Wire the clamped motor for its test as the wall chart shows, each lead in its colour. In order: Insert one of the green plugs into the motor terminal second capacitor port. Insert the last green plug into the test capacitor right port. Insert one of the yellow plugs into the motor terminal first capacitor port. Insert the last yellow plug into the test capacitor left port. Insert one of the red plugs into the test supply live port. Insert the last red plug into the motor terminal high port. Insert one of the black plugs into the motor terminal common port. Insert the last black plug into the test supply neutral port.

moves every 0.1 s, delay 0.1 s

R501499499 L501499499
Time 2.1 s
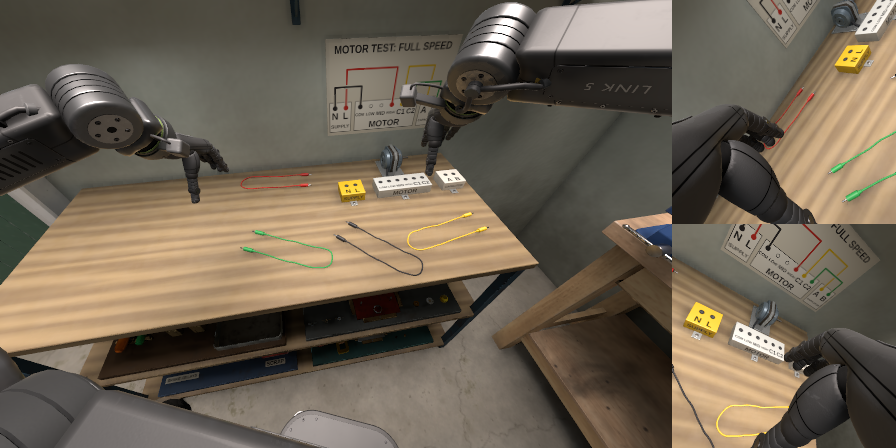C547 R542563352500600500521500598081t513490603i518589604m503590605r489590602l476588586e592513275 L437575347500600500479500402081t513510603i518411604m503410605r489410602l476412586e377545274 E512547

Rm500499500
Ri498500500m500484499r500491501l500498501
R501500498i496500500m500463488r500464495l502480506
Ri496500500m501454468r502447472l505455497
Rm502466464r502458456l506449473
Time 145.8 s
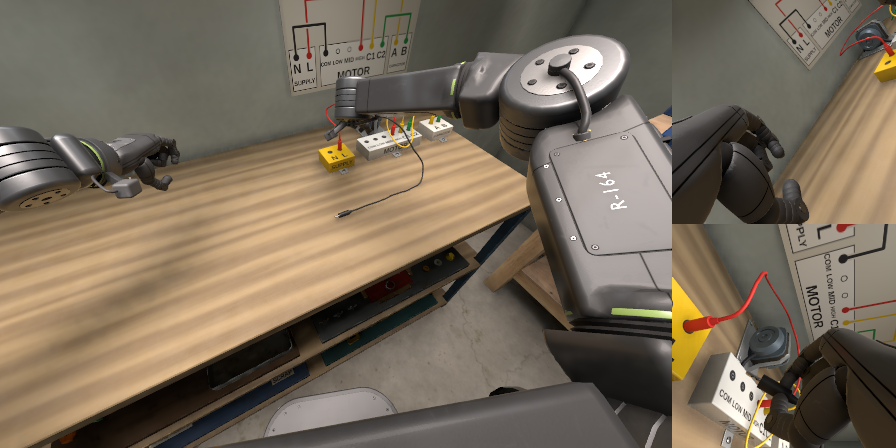C550 R520583404552579533472479594000t515530590i515547592m505538552r491536547l482535542e557531316 L424573342505592539489539409014t514479590i515442592m505463563r492467555l482467550e372540244 E492550

R508502537506485467500e476532508
R508505535506485468500
R508512529505487470500
R507518522504488474500
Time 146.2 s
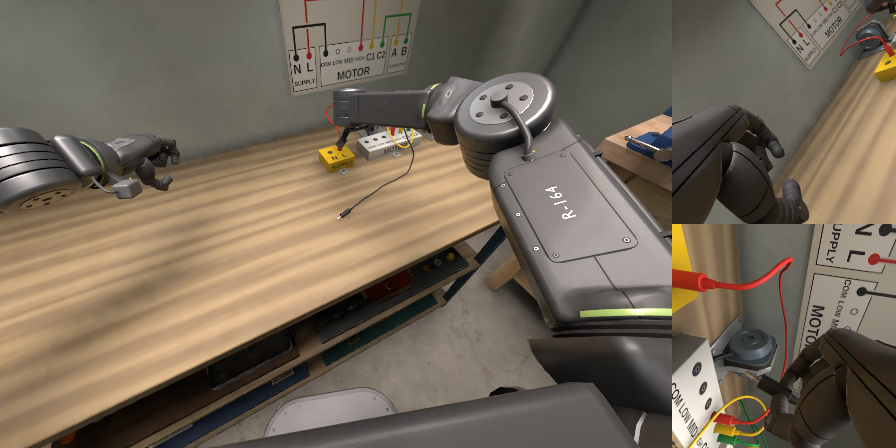C550 R523583417570554547451488586000t515530590i515547592m505538552r491536547l482535542e549540318 L424573341505592539489539409014t514479590i515442592m505463563r492467555l482467550e372540243 E492550

R505525514503490479500
R503527507503492484500
R502524502502495489500
R501518500502496493500
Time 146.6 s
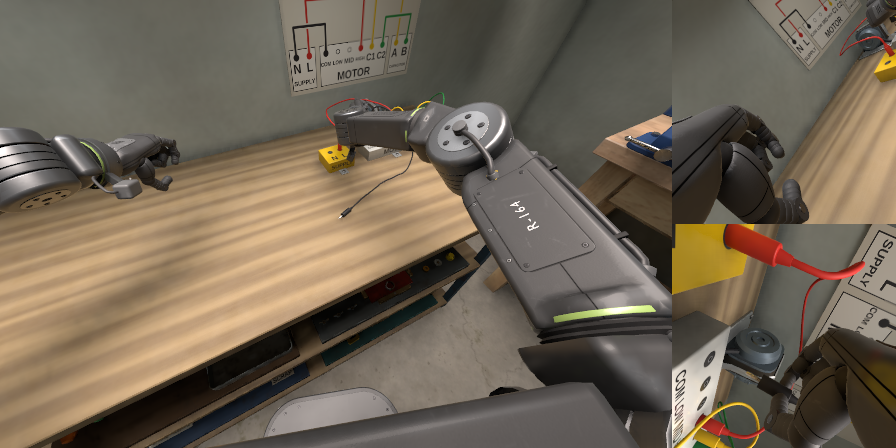C550 R525590423575535556440498580000t515530590i515547592m505538552r491536547l482535542e544548319 L424573341505592539489539409014t514479590i515442592m505463563r492467555l482467550e372540243 E492550

R501511499501498497500
hold
hold
hold
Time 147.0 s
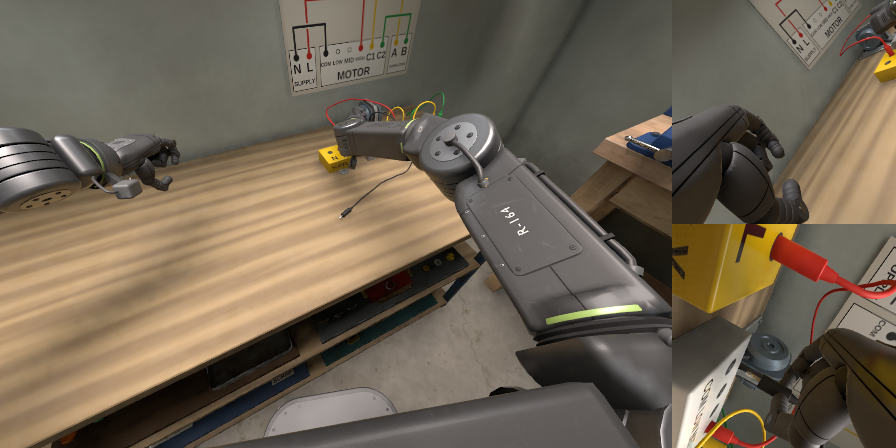C550 R525594423575531559438500579000t515530590i515547592m505538552r491536547l482535542e543551319 L424573341505592539489539409014t514479590i515442592m505463563r492467555l482467550e372540243 E492550

hold
hold
hold
R502499498
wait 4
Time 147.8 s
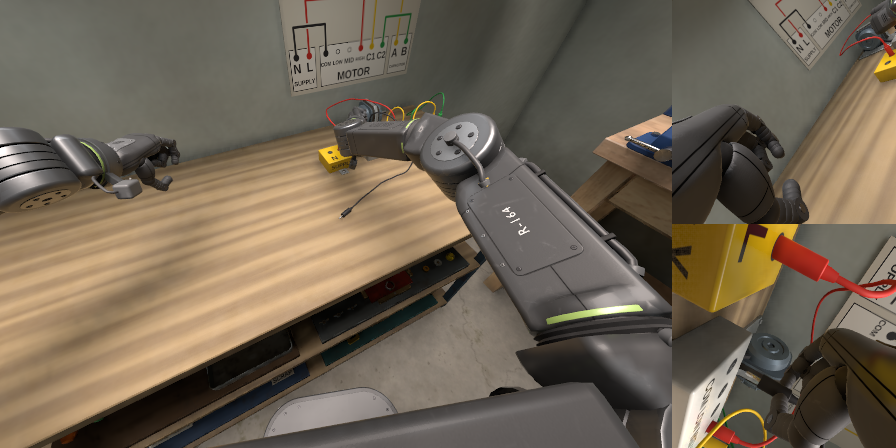C550 R525594423575531559438500579000t515530590i515547592m505538552r491536547l482535542e543551319 L424573341505592539489539409014t514479590i515442592m505463563r492467555l482467550e372540243 E492550

hold
R501501498500500499500
R501503497501500498500
R501505496502499497500
R501505496502499497500
R501505497
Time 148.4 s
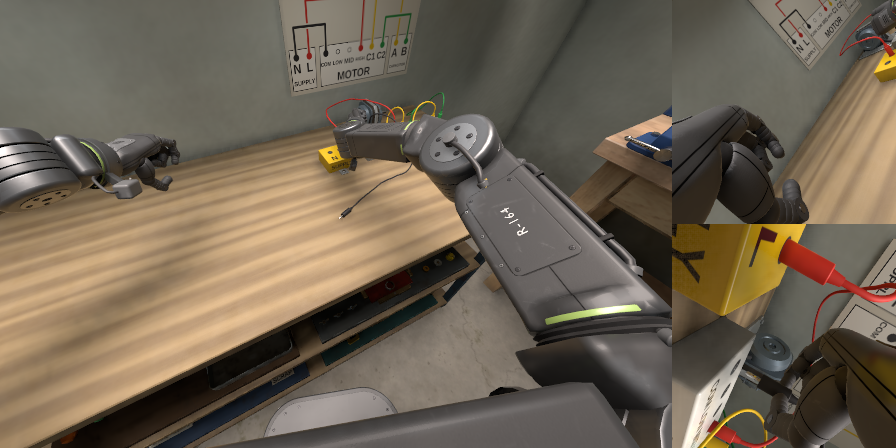C550 R525595422575529559438500579000t515530590i515547592m505538552r491536547l482535542e543552319 L424573341505592539489539409014t514479590i515442592m505463563r492467555l482467550e372540243 E492550

R501505498
R501505499
R501505499
R501504498
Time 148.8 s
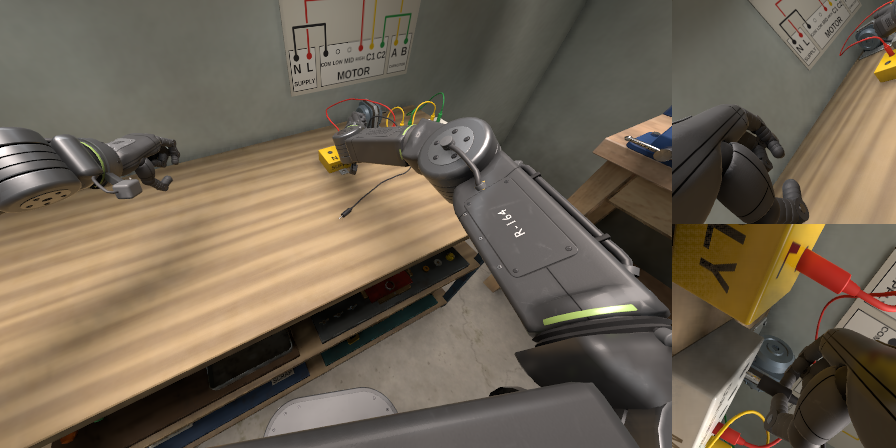C550 R525597422575527560438501578000t515530590i515547592m505538552r491536547l482535542e543553319 L424573341505592539489539409014t514479590i515442592m505463563r492467555l482467550e372540243 E492550

R501503498
hold
hold
R501496499
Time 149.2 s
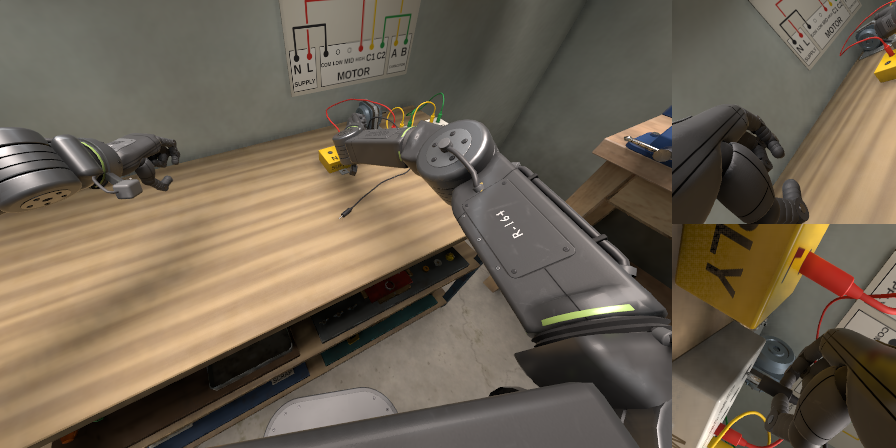C550 R525597422575527560438501578000t515530590i515547592m505538552r491536547l482535542e543553319 L424573342505592539489539409014t514479590i515442592m505463563r492467555l482467550e372540244 E492550

R501491499
hold
hold
R501498498
